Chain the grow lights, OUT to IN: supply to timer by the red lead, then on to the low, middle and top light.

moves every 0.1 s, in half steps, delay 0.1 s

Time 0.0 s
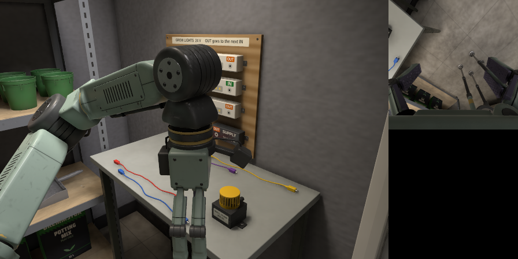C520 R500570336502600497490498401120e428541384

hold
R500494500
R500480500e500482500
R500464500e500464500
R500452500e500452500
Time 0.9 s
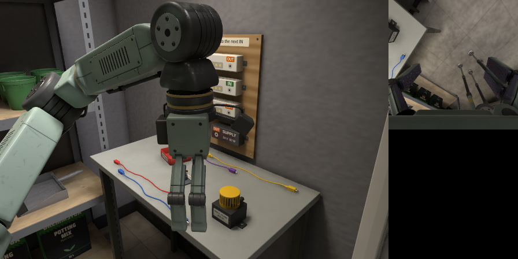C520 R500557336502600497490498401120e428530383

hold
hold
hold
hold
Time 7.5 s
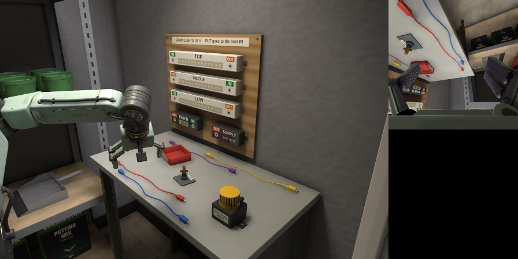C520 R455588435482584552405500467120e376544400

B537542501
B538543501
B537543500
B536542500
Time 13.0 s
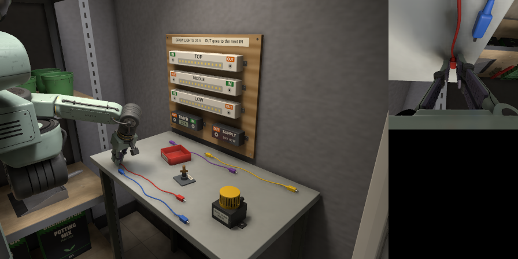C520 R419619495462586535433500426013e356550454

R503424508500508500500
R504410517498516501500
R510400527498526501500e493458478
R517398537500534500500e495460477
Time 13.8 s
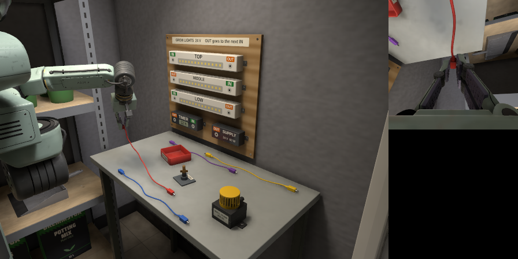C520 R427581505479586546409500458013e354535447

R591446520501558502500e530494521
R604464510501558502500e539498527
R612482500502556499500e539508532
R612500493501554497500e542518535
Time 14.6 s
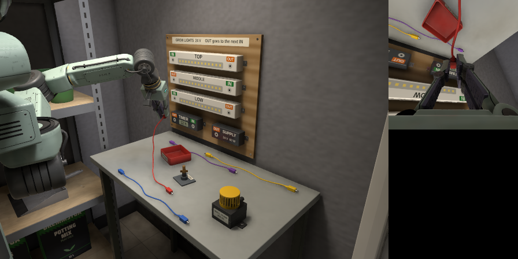C520 R469574506517586548406499535013e370538459

R594558466499542498500e541538531
R591558468502538499500e545542530
R590562471500536500500e549540528
R590562478499534498500e554536525
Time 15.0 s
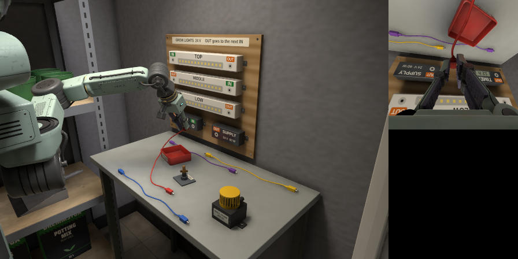C520 R490586499531586541420499560013e380546466

R584546501499526498500
R576532522502516499500
R559516533
R542506532500502500500
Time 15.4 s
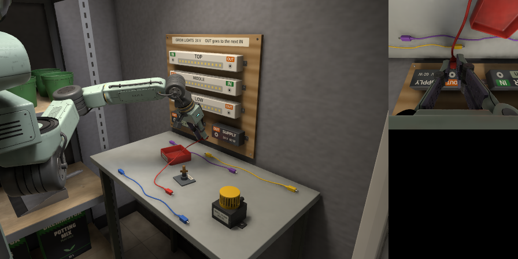C520 R507595500537586535432500573013e393552471

R518498521
R505498508
hold
hold
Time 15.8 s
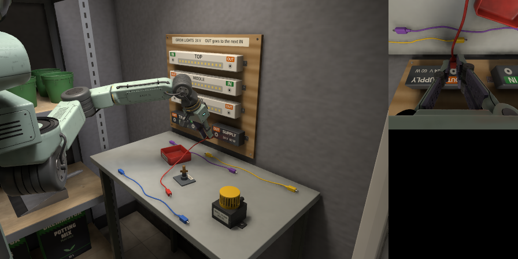C520 R511596503537586535432500573013e399554472

R502500506
R508498512
R510500512
R511500510e507498500
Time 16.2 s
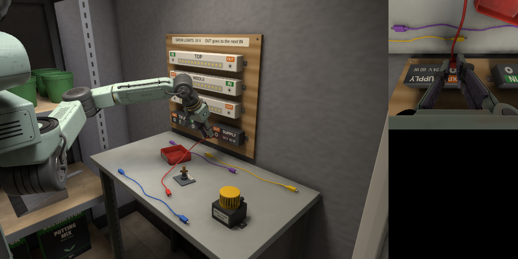C520 R512595505537586535432500573013e400554472

R508500509e507496500
R510500508e507498500
R510502508e507500500
R508504509
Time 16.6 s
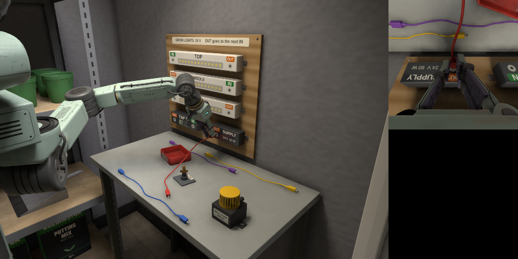C520 R514596507537586535432500573013e402554472

R509504511
R510506512
R511508514
R510508512
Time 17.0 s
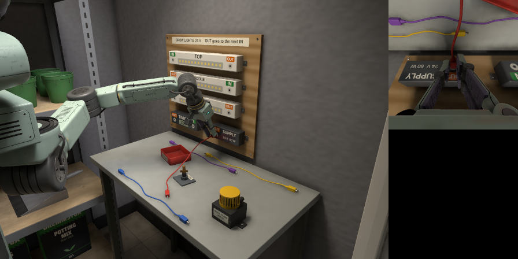C520 R515596508537586535432500573013e404554472

R510508512
R509508511
R503504505
R497500499
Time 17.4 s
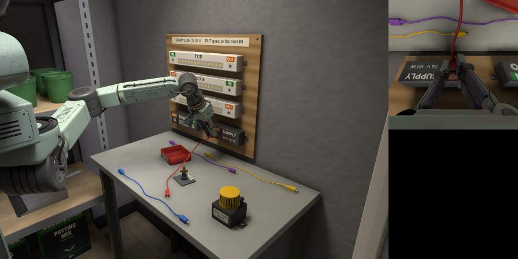C520 R515596508536587534432500573013e405554472

R497498499
R497498499
hold
hold
R497498499500500500515
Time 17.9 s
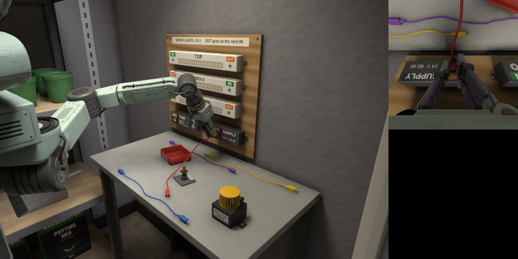C520 R515596508537586535432500573013e404554472

hold
hold
hold
hold
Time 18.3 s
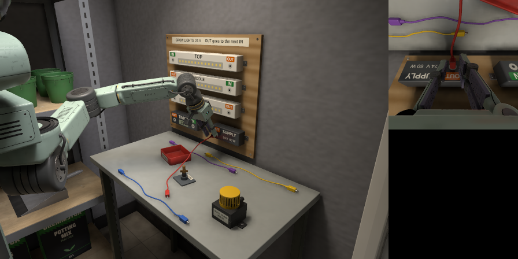C520 R515595508537586535432500573028e403554472

hold
R497488495
R487468487
R475456476500506500500e470478493
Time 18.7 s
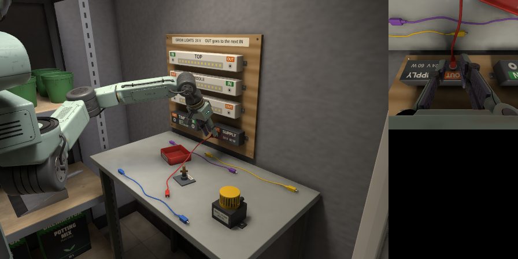C520 R514594507537586535432500573028e403554472

R466458462500518500500e454480491
R463472453500530500500e442498492
R459488448500542500500e438516492
R459502443500552500500e436534493
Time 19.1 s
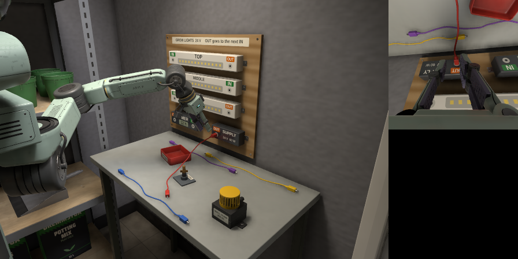C520 R507586498542586529444499583028e395551471

R459510440500558500500e441542493
R459516436500560500500e445550492
R459518436498560501500e454548491
R458520434498560501500e461552492
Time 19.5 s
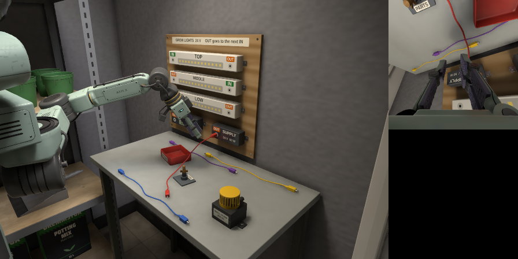C520 R498588486551585511481499598028e382558469

R460520433498560501500e469546492
R461520432498562501500
R461520435500562500500
R462522434500560500500
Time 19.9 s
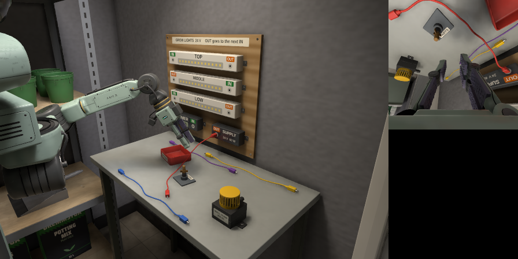C520 R490592472550586488525499597028e375568467

R465520437498560501500e496534498
R466520439498562501500e504528500
R469520444498560501500e511524502
R473520446498558501500e518520505
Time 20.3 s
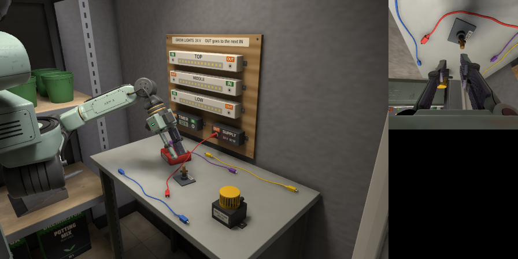C520 R482596459541586468563498577028e373576466

R475518450498560501500
R479516456500560500500
R482518461501558502500
R487524468501552502500e533510510
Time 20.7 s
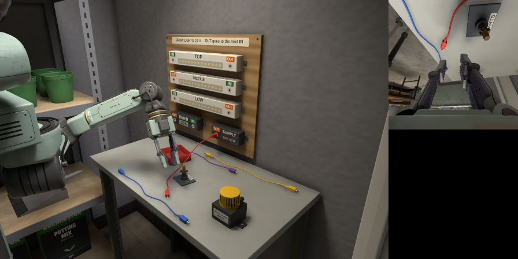C520 R477600449524586454590498543028e378581468

R490530473500546500500e529504508
R494538483500534500500e515492505
R496544491500522500500e504490502
R498536497500510500500
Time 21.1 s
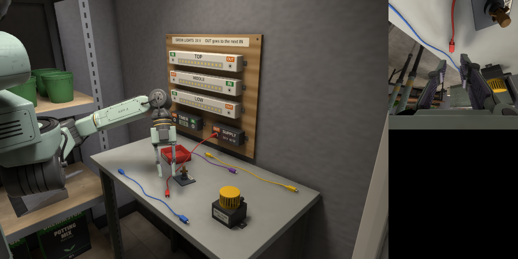C520 R475607444509586449599499514028e384582469

R499520498
hold
hold
hold
R498512501499500503500
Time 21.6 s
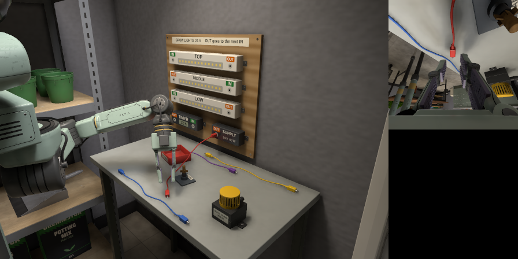C520 R475611443507586449599499512028e383582469

R497526499
R499532498499500503500
R500530500
R500524500
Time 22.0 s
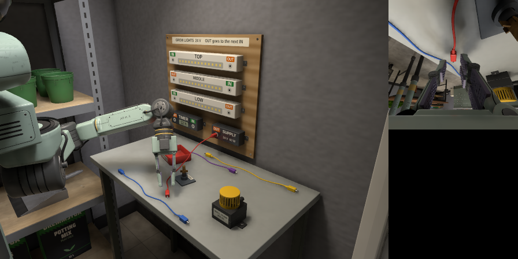C520 R475615443506586449599500512028e383585469

R500516500e496504498
R500508500e497496499
hold
hold
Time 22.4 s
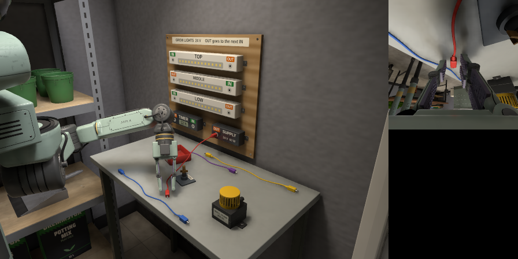C520 R475619443506586449599501512028e383586468

R500500500500500500472
hold
hold
hold
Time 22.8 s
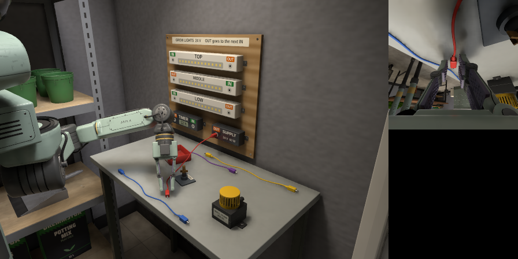C520 R475619443506586449599500512019e383586468

hold
hold
hold
hold
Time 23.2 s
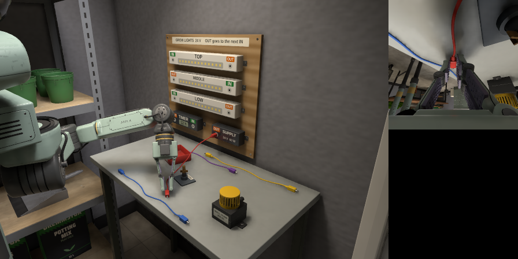C520 R475619443506586449599500512013e383586468

hold
hold
R500476500
R499452503500496500500
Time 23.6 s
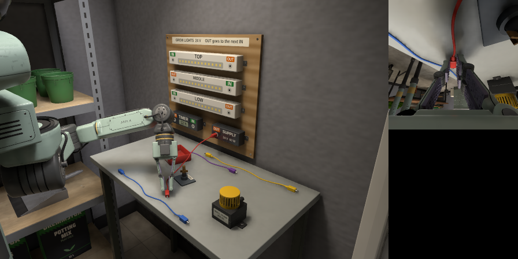C520 R475619443506586448599501512013e383586468

R495444508502484499500
R491450515500472500500e468472494
R487464525500458500500e451476486
R487476535500448500500e441490478
